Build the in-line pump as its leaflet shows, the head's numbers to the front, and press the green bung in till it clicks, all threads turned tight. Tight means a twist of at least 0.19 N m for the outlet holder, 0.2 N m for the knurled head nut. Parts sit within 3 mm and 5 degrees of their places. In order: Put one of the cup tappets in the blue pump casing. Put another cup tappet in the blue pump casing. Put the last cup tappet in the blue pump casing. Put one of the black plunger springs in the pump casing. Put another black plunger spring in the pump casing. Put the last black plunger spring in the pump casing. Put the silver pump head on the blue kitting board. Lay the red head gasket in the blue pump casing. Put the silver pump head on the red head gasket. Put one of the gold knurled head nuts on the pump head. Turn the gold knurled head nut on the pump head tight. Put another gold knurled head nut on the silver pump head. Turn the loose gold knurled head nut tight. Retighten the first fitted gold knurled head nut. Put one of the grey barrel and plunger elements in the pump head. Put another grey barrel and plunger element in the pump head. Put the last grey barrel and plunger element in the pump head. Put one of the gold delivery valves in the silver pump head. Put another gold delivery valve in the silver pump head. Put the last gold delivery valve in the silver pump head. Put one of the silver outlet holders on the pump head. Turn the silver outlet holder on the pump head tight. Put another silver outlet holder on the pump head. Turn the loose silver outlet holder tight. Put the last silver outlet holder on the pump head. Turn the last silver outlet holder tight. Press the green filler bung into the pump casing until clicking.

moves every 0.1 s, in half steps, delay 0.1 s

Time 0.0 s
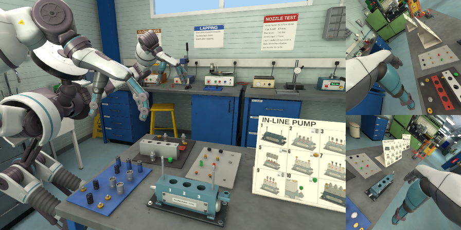C519 R460542384500600501599500486119t521486652i530630654m506630655e333519343 L495548531500600500401500515119t521514652i530370654m506370654e441541637

hold
R500496500 L500498500
R500490500e497490501 L500490500e509506496
R497480501e496480503 L498480499e514508489
R497472501e494468504 L498472499e514498489
R498466499e494460504 L497466501e510488489
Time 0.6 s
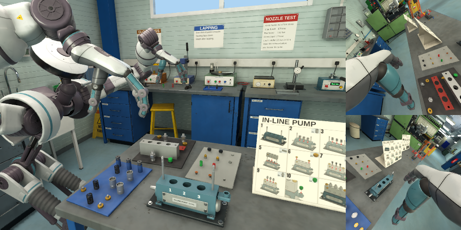C519 R460539384500600501599500486119t521486652i530630654m506630655e332517343 L495545530500600500401500515119t521514652i530370654m506370654e443541636

R500458500e496452504 L499458502e510482489
R499452502e495450506 L499452502e511478488
R500450500e495450506 L500450500e509474487
R500452500e495452506 L501454498501500498500e508472488
R500458500501500498500e496456504 L501458498e504472491
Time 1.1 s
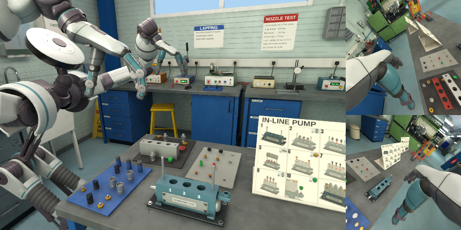C519 R460525384500600501599500486119t521486652i530630654m506630655e331501345 L494531531501600500401501515119t521514652i530370654m506370654e445535632

R500460500e494456504 L500460500e504472493
R500458500e496454504 L500458500e502470492
R500460500e498456504 L500460500e501468494
R500460500e498456504 L500460500e501468494
R500458500e496454504 L500458500e501468494
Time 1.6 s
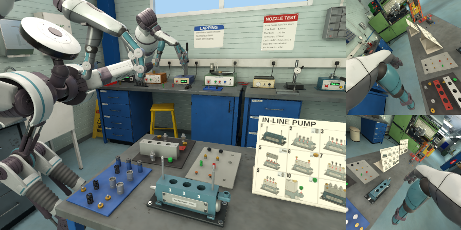C519 R460514384501600501599500486119t521486652i530630654m506630655e330489346 L494520531501600500401501514119t521514652i530370654m506370654e446526630

R500456500e496454504 L498456499e501466494
R498458499e496454504 L497458501e501466494
R498458499498500499500e494454504 L499460502e500466496
R499456502e496452504 L500456500e498464495
R499456502e496452504 L500456500e498464495
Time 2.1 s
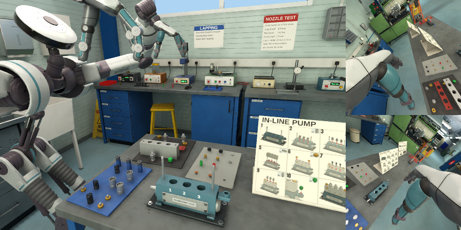C519 R459503384501600500599499486119t521486652i530630654m506630655e329479347 L494510531501600500401501514119t521514652i530370654m506370654e446519629

R500454500e495450506 L498454499e498464495
R500458500e494452504 L498458499e497464496
R497456501501500498500e494450504 L498456499e496462496
R498456499e491446504 L500454500e493460496
R498454499e492444507 L499454502e490458497
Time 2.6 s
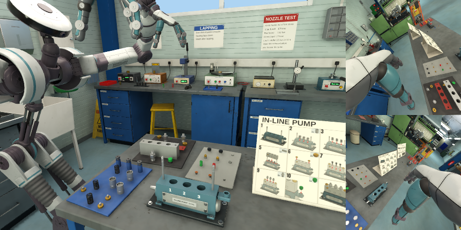C519 R459490384501600501599499486119t521486652i530630654m506630655e327462349 L494496531501600500401501514119t521514652i530370654m506370654e445507627

R499458502e495446506 L497458501501500498500e489460499
R499456502e492444507 L498456499e490462497
R498454499e491442509 L500454500e488460496
R498458499e491444509 L500458500e486462497
R500462500e492444507 L500462500e486464497
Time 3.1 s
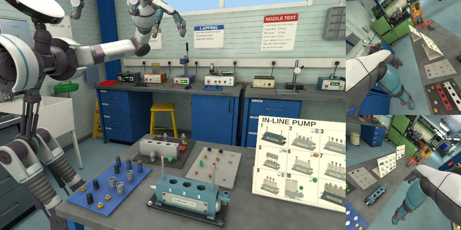C519 R459478384501600501599499486119t521486652i530630654m506630655e325447351 L493484531501600500401501514119t521514652i530370654m506370654e442496626

R500460500e492440512 L500460500e483464494
R503462499e492440512 L502464501e480466495
R504474500500500500500e495442513 L503474499e478472495
R504484500e496452512 L503484499499500502500e479480496
R504494500499500502500e501472507 L507496499e490496493
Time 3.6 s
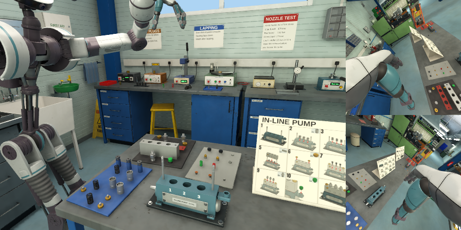C519 R459470384501600501599499486119t521486652i530630654m506630655e324431355 L494475531501600500401501515119t521514652i530370654m506370654e437487624

R507506499e508492502 L507508499501500503500e502512492
L505508498e505512494
hold
R498492499501500498500
hold
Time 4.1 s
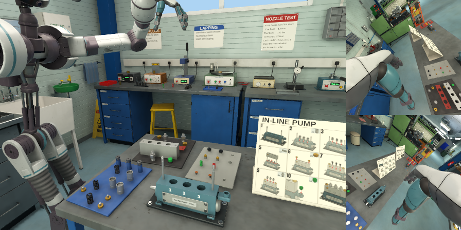C519 R461471384500600500599500486119t521486652i530630654m506630655e325430355 L495477530499600500401499515119t521514652i530370654m506370654e438489623

hold
R497496501 B504503496
B514509488
L506500501 B525517478
B536523469
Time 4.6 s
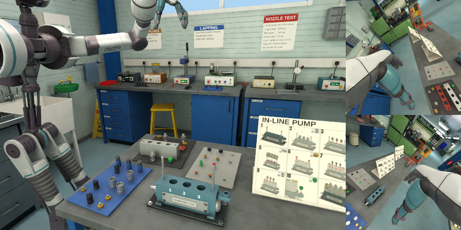C519 R460470381501600501599499483119t521486652i530630654m506630655e326430358 L499476527501600501402500518119t521514652i530370654m506370654e447489622

B543528463
B548531460
B548531459
B546529460
B540525464
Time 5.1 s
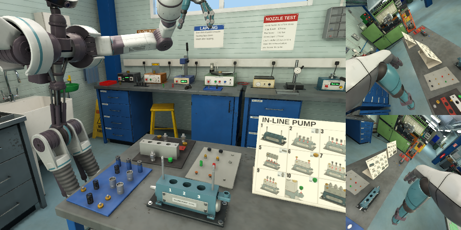C519 R470471376500600501595500470119t521486652i530630654m506630655e330430368 L528477515499600500405499531119t521514652i530370654m506370654e482489616

B532521471
B522515481
B511507491
hold
hold
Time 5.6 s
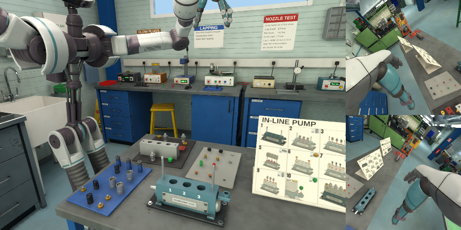C519 R474471371500600501593500463119t521486652i530630654m506630655e334430376 L542478506499600501408499538119t521514652i530370654m506370654e508489608

hold
hold
hold
hold
hold
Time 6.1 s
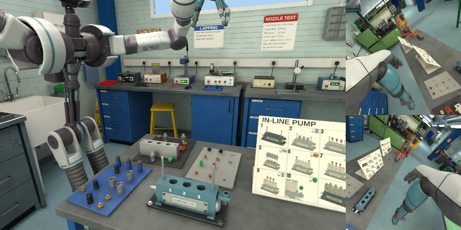C519 R472471371500600501593500463119t521486652i530630654m506630655e333430376 L540477505500600501407500538119t521514652i530370654m506370654e507489609

hold
hold
hold
hold
Ri501500500m501500500
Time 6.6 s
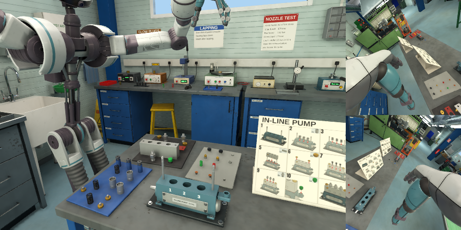C519 R471470371500600501593500463119t521486652i530630654m506630655e333430376 L540476505500600501407500538119t521514652i530370654m506370654e507488609

Ri503500500m502500500
Ri503500500m503500500
hold
hold
hold
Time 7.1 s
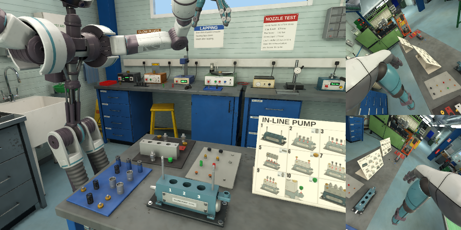C519 R472470371500600501593500463119t521486652i533629654m509630655e334430376 L541477505500600501407500538119t521514652i530370654m506370654e508489609

hold
R498480499500498500500i501497501m500499500 L511502519500496500500e490488524
R491460500500492500500t500504501i501493501m500496500 L520500544500492500500e478474552
R466452505500486500500t500507501i500490501m500493500 L526496573500486500500e466464577
R440464508500478500500t500509501i500490500m500490500 L529498593498484499500e464478580
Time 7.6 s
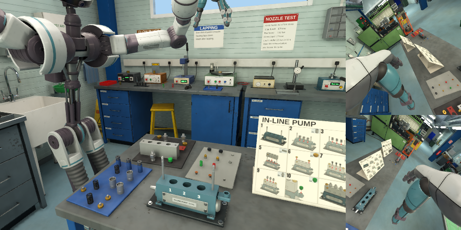C519 R469464371500600501595500468113t522491653i534622655m509626654e331431375 L545477514500600501405499533119t521514652i530370654m506370654e503484618

R418490512500472500500t500510500i500491500m500489500 L529498602498482499500e465498574
R404522517499468502500t500510500i500490500m500489500 L528500599500480500500e467508566
R409548521501466503500t500510500i500490500m500490500 L526498596500480500500
R419570528503464504500t500510500i500490500m500490500 L523502592500482500500
R432580537501464503500t500511500i500490500m500490500 L518500576500486500500
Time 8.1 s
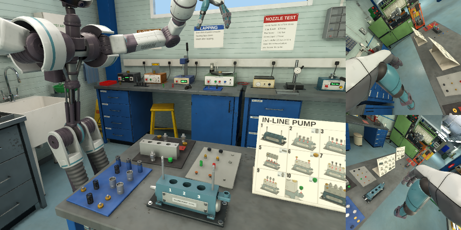C519 R448469375501600500600499494083t522505653i534607655m509610654e318451368 L551477538500600500401500517119t521514652i530370654m506370654e495484633

R443584543501466503500t500511500i500489500m500489500 L513498554502490501500
R452590545501464503500t500511500i500490500m500489500 L506500528
R461596546500464504500t500510500i500495500m500490500
R469600547502464505500t500502500i500497500m500495500
R476600548503464504500t500502500m500497500e532638498
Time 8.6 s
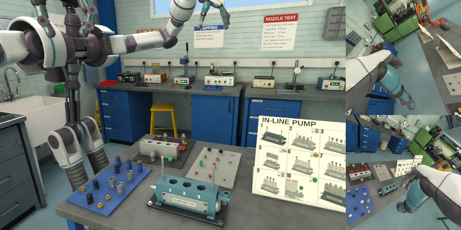C519 R435492387501600500596499527052t522521653i534593655m509594654e318496358 L553477548499600500401499511119t521514652i530370654m506370654e491486640

R483602552501464503500t500498500m501500500e525620508 L502500501
R486600554500464504500t500506499i500496499m500496499
R489600553501464503500t500501500i500499500m500499500
R494602548501466503500t500502500m500499500
R500604545499466502500t500501500i500502500m500501500
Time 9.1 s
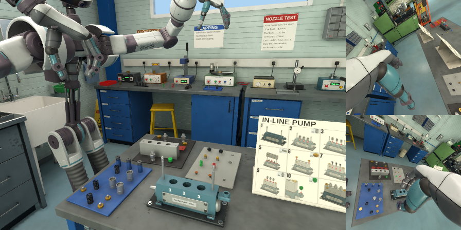C519 R430522402500600500581500559048t522523653i534591655m509591654e325535362 L553477548499600501401499511119t521514652i530370654m506370654e491486640

R503602544499464502500m500501500
R504602545502464501500
R507602544502466501500
R508602542500466500500
R508602538500464500500
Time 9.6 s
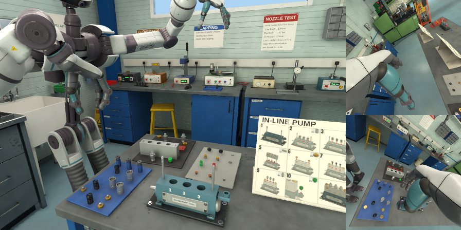C519 R431547413500600500560500580047t522524653i534592654m509592654e325548367 L553477548499600501401499511119t521514652i530370654m506370654e491486640

R509604536500464500500
R511606532500466500500e515548523
R510606530500466500500e519550525
R509606527500466500500e520546523
R509608522500466500500e520544523
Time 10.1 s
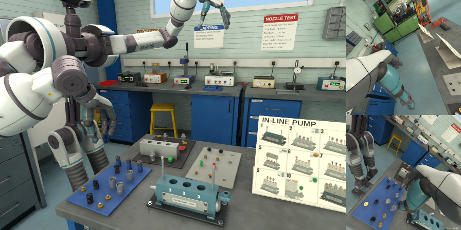C519 R433576422500600500530500595047t522524653i534592654m509592654e328560373 L553477548499600501401499511119t521514652i530370654m506370654e491486640

R508606520500466500500
R506602514500468500500
R504596509500472500500
R503580504500480500500
R501558503500488500500
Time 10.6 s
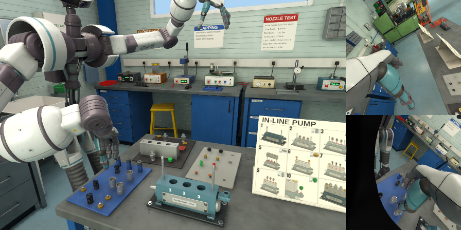C519 R435603426500600501501499600047t522524653i534592654m509592654e333571378 L553477548499600501401499511119t521514652i530370654m506370654e491486640

R499532502
hold
hold
hold
hold
Re499478484
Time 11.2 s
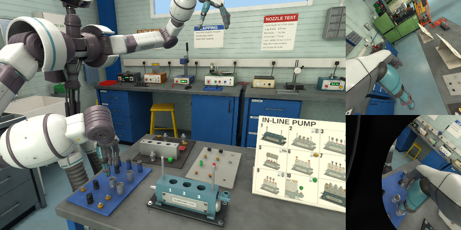C519 R435609426500600500498500600047t522524653i534592654m509592654e333573380 L553477548499600501401499511119t521514652i530370654m506370654e491486640

Re499454466
R501498498e499440457
Re501440458
Re502440461
R501500498501500498500e504442466
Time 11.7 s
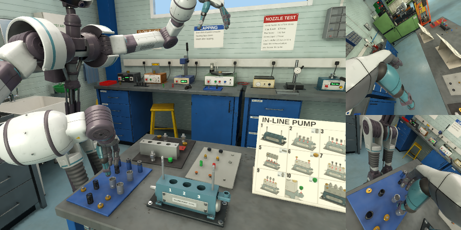C519 R435609426499600500498500600047t522524653i534592654m509592654e334562372 L553477548499600501401499511119t521514652i530370654m506370654e491486640

Re505444469
Re505446471
Re506450474
Re507452477
Re508456479
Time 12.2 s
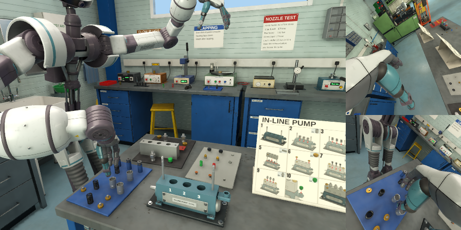C519 R435609426500600500498500600047t522524653i534592654m509592654e336547364 L553477548499600501401499511119t521514652i530370654m506370654e491486640

Re509458482
Re508460484
Re509464487
Re509466487
Re509464487
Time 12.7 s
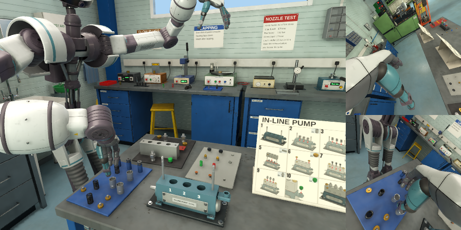C519 R435609426500600500498500600047t522524653i534592654m509592654e338536359 L553477548499600501401499511119t521514652i530370654m506370654e491486640

Re508468488
Re509472491
Re509474491
Re509472491
Re508474493
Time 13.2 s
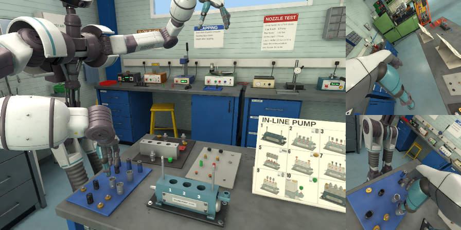C519 R435609426500600500498500600047t522524653i534592654m509592654e341528356 L553477548499600501401499511119t521514652i530370654m506370654e491486640

Re508474493
Re510476494
Re510478494
Re512476495
Re507478495
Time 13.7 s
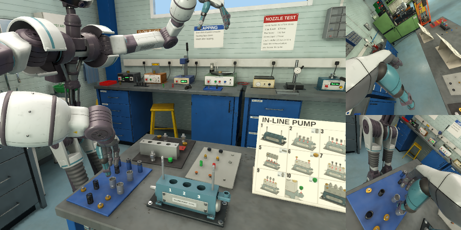C519 R435609426500600500498500600047t522524653i534592654m509592654e344520354 L553477548499600501401499511119t521514652i530370654m506370654e491486640

Re509478496
Re509478496
Re512474495
hold
Re511480496
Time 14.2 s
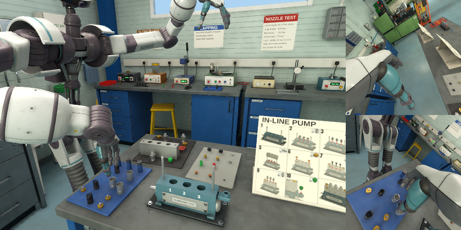C519 R435609426500600500498500600047t522524653i534592654m509592654e346515353 L553477548499600501401499511119t521514652i530370654m506370654e491486640

Re513474496
R502498501e513474496
Re511480496
hold
hold
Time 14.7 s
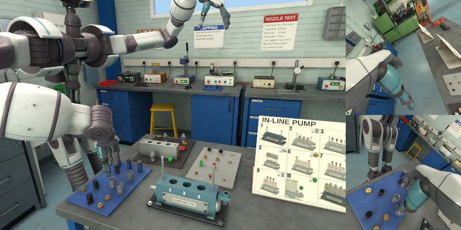C519 R435609426500600500498500600047t522524653i534592654m509592654e350509352 L553477548499600501401499511119t521514652i530370654m506370654e491486640

hold
hold
R498518504t500501500i500498500m500498500
R498538508t500504500i500495500m500496500
R499550506m500496500
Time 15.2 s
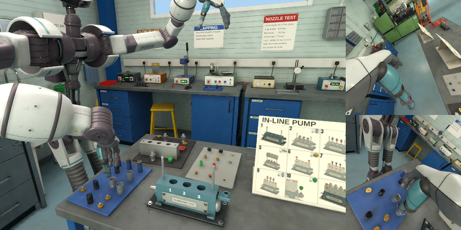C519 R435612427500600500498500600046t522525653i534591654m509591654e350510352 L553477548499600501401499511119t521514652i530370654m506370654e491486640

R499550502t500504500i500495500m500496500
R499546502t500503500i500495500m500496500
R499538502t499503500i500495500m500496500
R498522499t499503500i500495500m500496500
R498508499t500503500i500495500m500496500
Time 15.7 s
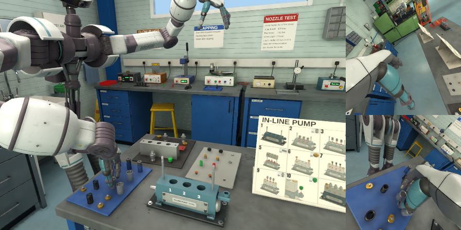C519 R435623428500600500498500600033t521530653i534582654m509584654e355515353 L553477548499600501401499511119t521514652i530370654m506370654e491486640

Rt500504500i500495500m500496500
Rt500504500i500495500m500496500
Rt500504500i500495500m500496500
Rt500504500i500495500m500496500
Rt500499500i500500499m500496500
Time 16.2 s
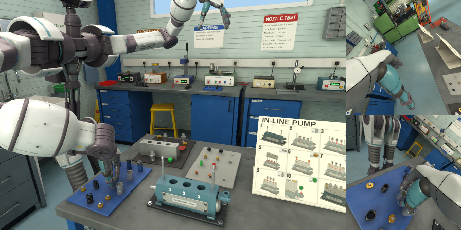C519 R435624428500600500498500600021t521535653i534575655m509577654e354515353 L553477548499600501401499511119t521514652i530370654m506370654e491486640

Rt500501500i500498499m500501500
Rt500505499i499496499m500499499
Rt501510498i499495499m500498499
Rt501507498i499496499
Rt501507498i499495499m500497499
